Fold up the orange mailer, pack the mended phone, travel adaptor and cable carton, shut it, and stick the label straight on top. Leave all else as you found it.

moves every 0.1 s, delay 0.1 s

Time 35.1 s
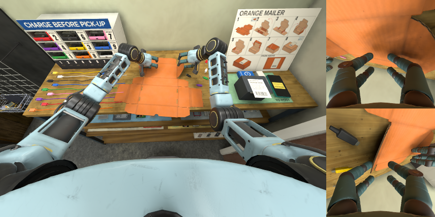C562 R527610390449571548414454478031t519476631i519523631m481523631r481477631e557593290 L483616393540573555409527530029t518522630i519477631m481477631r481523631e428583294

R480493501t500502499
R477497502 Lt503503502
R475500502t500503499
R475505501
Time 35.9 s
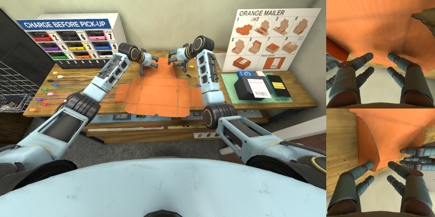C561 R513609391449571548414454477029t519478631i519523631m481523631r481477631e550591292 L483616394540573555409527530030t519522631i519477631m481477631r481523631e428583294

R490514500 L483469500
R495509499t500500501 L465460502t501502500
Rt500498501 L451466502t499499499
L445487502t498498499
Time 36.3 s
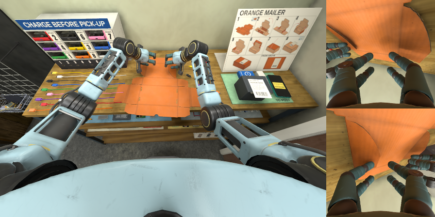C562 R509614391449571548414454478028t519479631i519523631m481523631r481477631e548591290 L478609393540574555409528530032t521525632i519477631m481477631r481523631e424581294

L450509502
Rt500498500 L467527501
L486534500500501499500
L503526498499504495500
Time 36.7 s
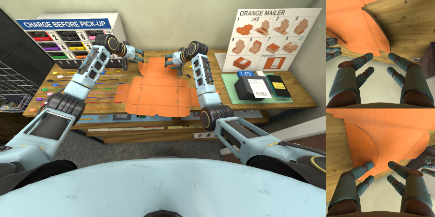C562 R509614391449571548414454477029t518478631i519523631m481523631r481477631e548592290 L462608395541573555409529530031t519523631i519477631m481477631r481523631e417580292

Rt501498501 L511512497499507491500
L512498497500506491500
Rt501497501 L510491498500504493500
L509486498500504494500
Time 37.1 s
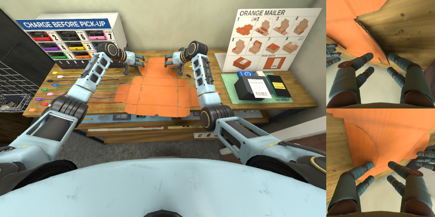C562 R508614391449571548414454478029t519478631i519523631m481523631r481477631e548591290 L463614394549570551413536535031t519523631i519477631m481477631r481523631e419582291

L511483498500505493500
Rt500497501 L514483497
L518486497500503497500
L520489497
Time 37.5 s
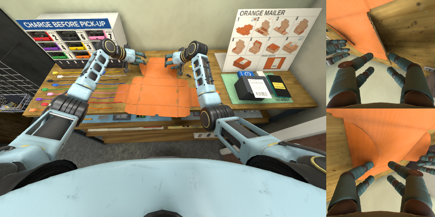C562 R509614391449571548414454478029t519478631i519523631m481523631r481477631e548591290 L467610394557567549418542539031t519524631i519477631m481477631r481523631e420582292

L521492498t500498499
Rt500497500 L523496498
L525499497t500497499
L526504497
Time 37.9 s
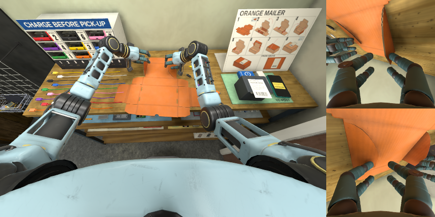C562 R509614391449571548414454478029t518477631i519523631m481523631r481477631e548591291 L473607393558566548419542540032t519525631i519477631m481477631r481523631e422581293

Rt501496501 L524508497
L522512497t500497499
L519515497
L516517498t500497500
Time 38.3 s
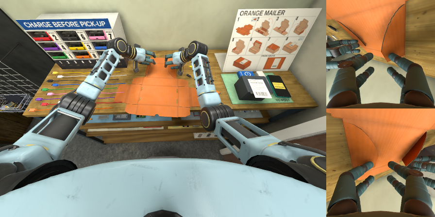C562 R509614391449571548414454478030t519477631i519523631m481523631r481477631e548591291 L481609393558566548419542540031t518524631i519477631m481477631r481523631e426582294

L512518498t500497500
L507513499
L504508498
Lt501501501
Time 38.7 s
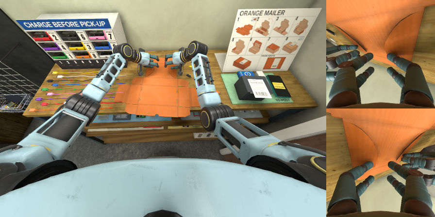C562 R508614391449571548414454477030t519477631i519523631m481523631r481477631e548591291 L485614392558566548419542540027t518520630i519477631m481477631r481523631e429583294

R501499500499500500500 L502502499499500500500t501502501
R501487501497500500500t500498501 L502489500496500500500t501503502
R501471502494500501500 L502473502492500500500t501504502
R504455500491500501500 L499454501488500500500t501503501
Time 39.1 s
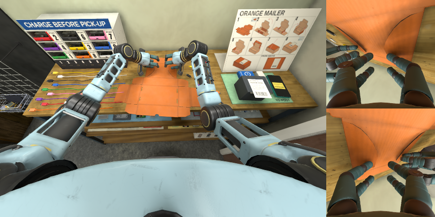C562 R508613391449572547414454478031t519475632i519523631m481523631r481477631e548591291 L486614392557567547418542539028t518521631i519477631m481477631r481523631e429583294

R508448494489500501500 L493445497486500501500t501502500
R518458480488500501500t500502499 L480455484485500501500
R529474467487500501500 L467471472485500501500
R537490457487500501500t500502499 L457488464484500501500t499499499
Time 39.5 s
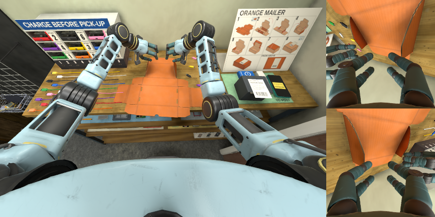C562 R511598389449576539415451484032t519475632i519523631m481523631r481477631e549583296 L483599391557573537418547533031t519524632i519477631m481477631r481523631e429573299

R541499454487499501500 L452497460484500501500
R541505453487499501500e514520487 L451504459484500501500
R541511454486499501500 L452510460484500501500e467505486
R535525461486500501500 L459525467484501501500
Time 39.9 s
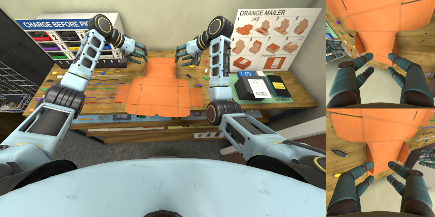C562 R523596375447580528415448491030t519476631i519523631m481523631r481477631e554589293 L469596379556579524417551523030t518523631i519477631m481477631r481523631e418575295

R528539470486500501500 L467539475484501501500
R520545480488500501500 L478545484486501501500
R514541488490499500500 L486541490488500501500
R508526493 L493526494
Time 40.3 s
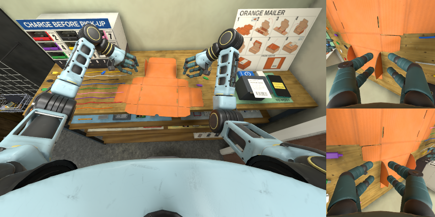C562 R534607364446583516416446499030t519477631i519523631m481523631r481477631e558596288 L457607370556583509417554514030t518523631i519477631m481477631r481523631e412578291

R504513496 L496513496496500501500
hold
hold
hold
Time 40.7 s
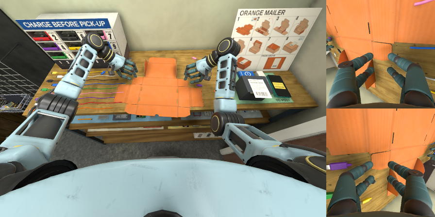C562 R535614362446584511416446501030t519477631i519523631m481523631r481477631e559597286 L455614368555583504417554511030t518523631i519477631m481477631r481523631e413578291

L501499499
hold
R500499499
R500499500
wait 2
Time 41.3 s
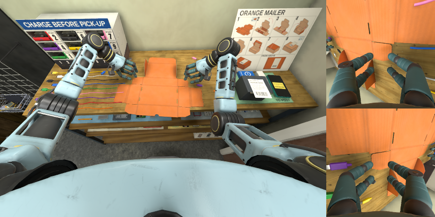C562 R535614363447584511416446501030t519477631i519523631m481523631r481477631e559597286 L455614368555584503417554511030t518523631i519477631m481477631r481523631e413578291

hold
hold
R499508500 L500508498
R498516501 L499515497
R498515501 L500515497
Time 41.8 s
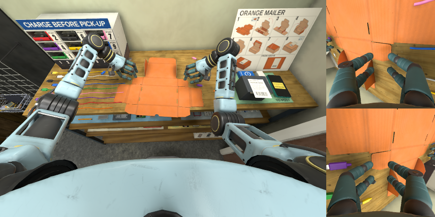C562 R535615363447584511416446501030t519477631i519523631m481523631r481477631e559597286 L455615368555584503417554511030t518523631i519477631m481477631r481523631e413578291

R498509500 L501509498
R495502499 L505502498
R491502499 L509501498t500502501
R491501500 L509501499
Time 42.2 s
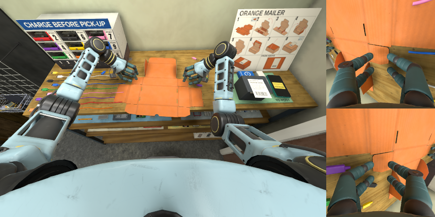C562 R534618364447584511416446501029t519478630i519523631m481523631r481477631e559598286 L455618368555584503417554511028t518521630i519477631m481477631r481523631e413580291

R494501500t500498501 L507500499t501503502
R495499500 L506499499
R495496500 L506496499
R495493500 L506493499
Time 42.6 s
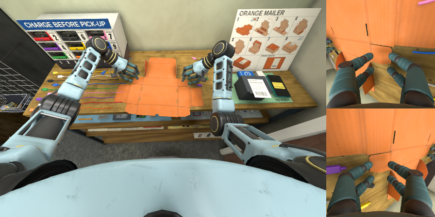C561 R533617364447584510415447501032t519475631i519523631m481523631r481477631e558597287 L456617368554584503416553511032t519525631i519477631m481477631r481523631e414580291

R495490500 L506490499
R495487499t499505500 L505487499t500496500
R495485498 L506485498501500500500t499494499
R493485498500501498500t500508499 L508485497501500503500t499492498
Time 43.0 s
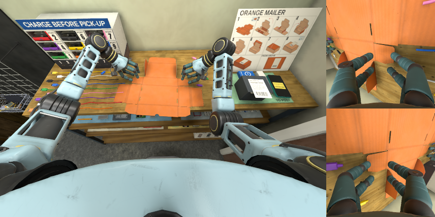C562 R532614364447584511415447501036t518471632i519523631m481523631r481477631e558596286 L458614368554584503416553511037t519529633i519477631m481477631r481523631e414579291

R491486499500501493500t500510498 L510486498501499507500t499491498
R488487500499502488500t500511498 L513487498501498512500t500490498
R485488500499502484500t500512498 L515488498501498516500t500489498
R482490501499502482500t500512498 L518489498501498518500t500488497
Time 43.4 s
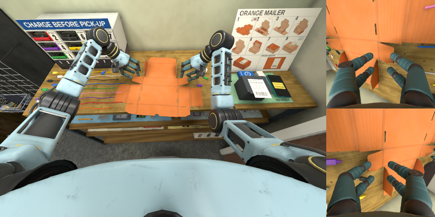C562 R530609364456589511411455502034t518473632i519523631m481523631r481477631e557595289 L460610368545589505411544510035t518528632i519477631m481477631r481523631e414577293

R481491501499502482500e484486511 L520491498501498518500
R485494500500501487500t501511497 L516494499501498513500t500489498
R490497500 L510497499
hold
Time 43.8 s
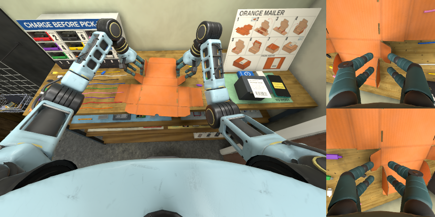C562 R525606365474596510404474504027t518479630i519523631m481523631r481477631e553590293 L464606368526596506404526509029t518521630i519477631m481477631r481523631e419573297

R497502499 L504502499t501495499
R498503499500501501500t500502500 Lt501497500
Rt500500501 Lt501499500
Rt500499502 Lt501500501
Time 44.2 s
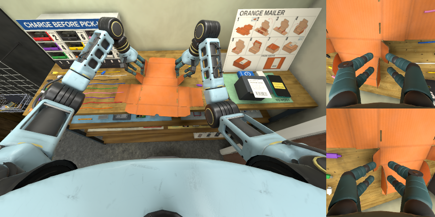C562 R525605365475596510403475504024t519483629i519523631m481523631r481477631e552589293 L464606368525597506404525509025t519518629i519477631m481477631r481523631e420572297

Rt500497502 Lt500501501
Rt500497502 Lt500501501
Rt501498501 Lt500501501
Rt501500501 Lt501500501
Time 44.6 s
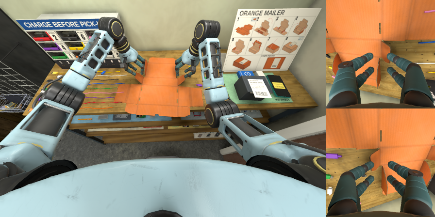C562 R525605365476596510403475504029t518477631i519523631m481523631r481477631e552589293 L464606368525597506404525509029t518521631i519477631m481477631r481523631e420572297

Lt501500501
hold
Rt500504499 Lt500497500
Rt500505499
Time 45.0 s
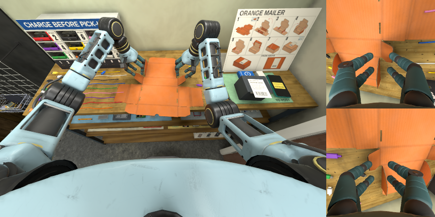C562 R525606365476596510403475504033t519474632i519523631m481523631r481477631e552589293 L464606368525597506404525509033t519526632i519477631m481477631r481523631e420572297

R499502498 Lt500495499
R504500498t500506498 L497500499t500494498
R512498498 L489498499
R522502497500500507500e517506496 L479502500500500494500t500494499
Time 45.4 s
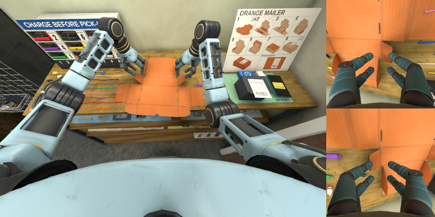C562 R525606364475596510403475504029t519477631i519523631m481523631r481477631e552589293 L464606368526596506404525509031t519523631i519477631m481477631r481523631e419572297

R531510496501499514500t499500500 L470509500500501486500t500499500
R529522496501498521500t500498501 L471522500499501479500t500502500
R523533498502497523500t500497501 L477533501499501476500t500503500
R513530499501498519500 L486531501499500481500
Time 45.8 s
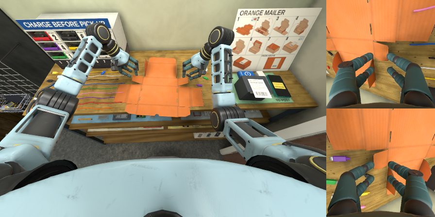C562 R534610364460591510409459503028t518479631i519523631m481523631r481477631e558593290 L455610368541591505409540510029t519521631i519477631m481477631r481523631e414575293

R506519499501499511500 L493519500500500489500
L498507499
hold
hold
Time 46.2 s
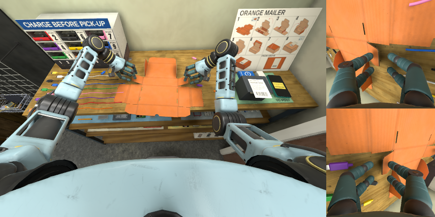C562 R536616363448585510415448501030t519477631i519523631m481523631r481477631e560597286 L453616368553585505415552510030t519523631i519477631m481477631r481523631e412579290

hold
R494497500500499501500 L508497499500500499500
R488493501501499502500 L514494499500500498500
R486489500501499502500 L516489498
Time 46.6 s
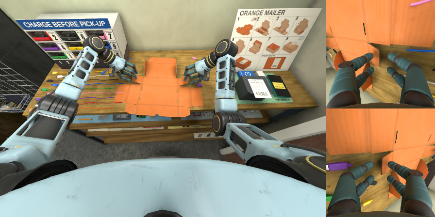C562 R535616364447585510415447501030t519477631i519523631m481523631r481477631e560597286 L454616368553585505415553510030t519523631i519477631m481477631r481523631e413579290

R488487500 L513486498
R488484499 L513483498500500499500
R486483499 L515482498
R482483500 L518482497
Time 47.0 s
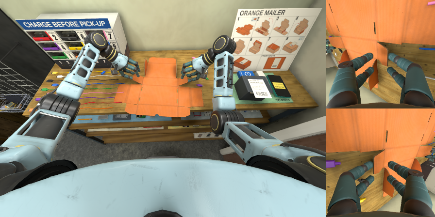C562 R530611364446584511416446500030t519477631i519523631m481523631r481477631e558596287 L459612368554584505416554509030t519523631i519477631m481477631r481523631e414579291

R480486500 L520484497t500500501
R479489500 L522488497
R478492500 L524491497
R475496500 L526496497
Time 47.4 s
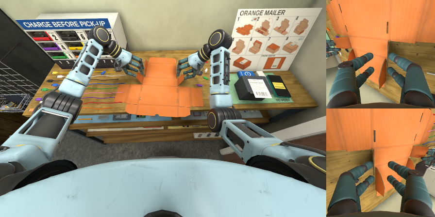C562 R524607364447584510416446500030t519476631i519523631m481523631r481477631e555594289 L466607367555584505416554510031t519524632i519477631m481477631r481523631e416578292

R472500501 L529500497
R471505500 L530505497
R472509501t500501500 L528510497t500499499
R475515500 L525515498
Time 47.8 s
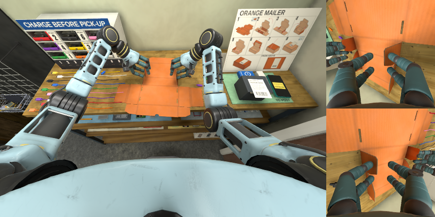C562 R514607365446584510416446500030t519477631i519523631m481523631r481477631e551593290 L475607367555584504416554510031t519523632i519477631m481477631r481523631e420579294

R479519500 L522519498
R483522500 L518521498
R488522499 L513522498
R493515499 L508515498
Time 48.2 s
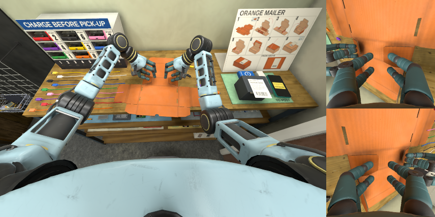C562 R507614365446584510416446500030t519477631i519523631m481523631r481477631e548594288 L482613367555584504416554510030t519523631i519477631m481477631r481523631e424581294

R497506499 L503506498
R498490499499500501500 L502489499499500500500t499502501
R498472499498500501500t500497501 L501472499498500500500
R500453496497500501500t500497500 L499452496497500500500t500503501
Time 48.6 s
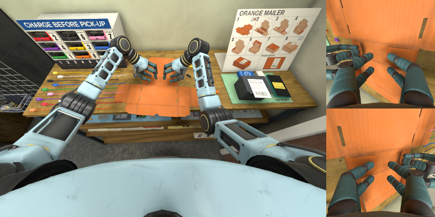C562 R506614365446584510416446500028t519478631i519523631m481523631r481477631e548594288 L483614367554584504416554509029t518522631i519477631m481477631r481523631e425581294

R504443489497500500500t500498500e508483516 L496443489497500500500t500502501
R511453473496500500500e522496507 L487453473496500500500t501500500e481492499
R518470457496500500500t500501500e535511494 L479471459496500500500e469506487
R523489444495500501500t500501500e543522482 L472489447495500500500
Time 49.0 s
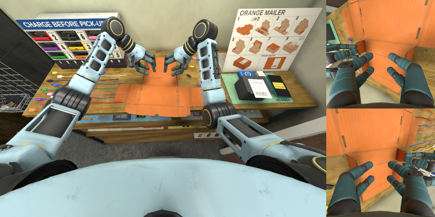C562 R508598360446584507416446502031t518476631i519523631m481523631r481477631e550590292 L481598362554584501416554507031t519524631i519477631m481477631r481523631e423577296

R525500439495499501500e549525474 L468500442495501500500
R526510438495499501500e555523469 L467509442495501500500
R528518440495499500500e560518465 L466517444495501501500
R529524443494499500500e563512460 L465524447495501501500
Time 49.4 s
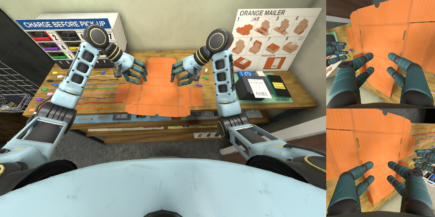C562 R516598341446584504416445505030t518477631i519523631m481523631r481477631e565598284 L471598344554584498416554504031t519523631i519477631m481477631r481523631e410583286

R530528444494499500500e566505456 L465528449495501500500
R530529445494498501500e568496452 L464530450495501500500
R529529446495498501500e561492450 L465529451495501500500
R525525453495499500500e546492453 L470525457495501501500
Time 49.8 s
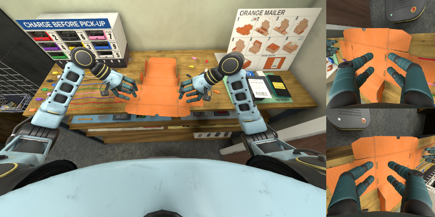C562 R526607323446584500416446508030t518477631i519523631m481523631r481477631e587601270 L459607327554584494416555502031t519523631i519477631m481477631r481523631e397588270

R520520462496499500500 L476520465
R513513476 L485513478
L492507489
hold
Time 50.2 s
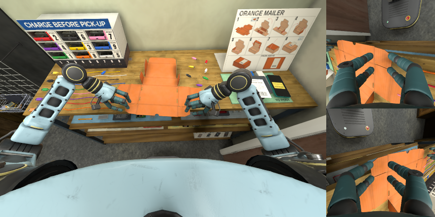C561 R532613312445584496416446509030t518477631i519523631m481523631r481477631e599599256 L452613317554584491416554501031t519523631i519477631m481477631r481523631e389588257

L499501499499500500500
R500500499 L500500499
hold
hold
hold
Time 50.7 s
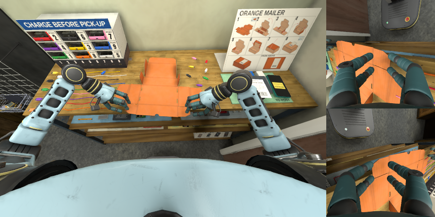C562 R532614312445584496416446509030t518477631i519523631m481523631r481477631e600599255 L451614316554584490416554500031t519523631i519477631m481477631r481523631e388588256

L500500499
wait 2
R500507499 L500509499
R499514499 L501516499
R499514499 L501516499
R498508499 L502509499
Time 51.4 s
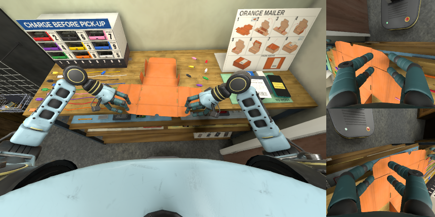C562 R532616312445584496416446509030t518477631i519523631m481523631r481477631e600599254 L451616316554584490416554500031t519523631i519477631m481477631r481523631e388588255

R495502500 L505503499
R492500500 L509502498
R492499500 L509501499r500504502
L508501499r500505502
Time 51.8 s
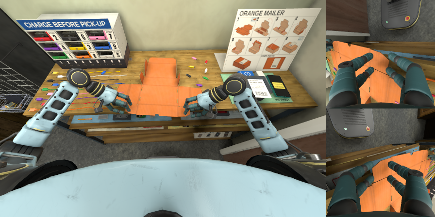C561 R531618312446584496416446509030t518477631i519523631m481523631r481477631e599600255 L452618316554584490416554500031t519523631i519477631m481477631r481520630e389589256

R499498500 L510499500
R503497500500501501500r500504500 L513497501r500503502
R507497500r500505500 L516496503499502499500
R509497500500502501500r500506500 L516497503
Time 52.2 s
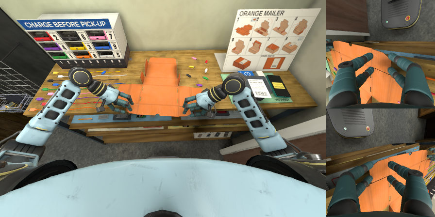C561 R530617312446584496416446509030t518477631i519523631m481523631r481473631e599600255 L455617317553584491415553500031t519523631i519477631m481477631r481525631e390589257

R510497500r500507499 L515497503500503499500r500498501
R510496500r500508499 L514497503r500496500
R510494500500501500500r500509499 L514495503500502499500r500494500
R509493499r500510498 L514494503500502499500r500492499
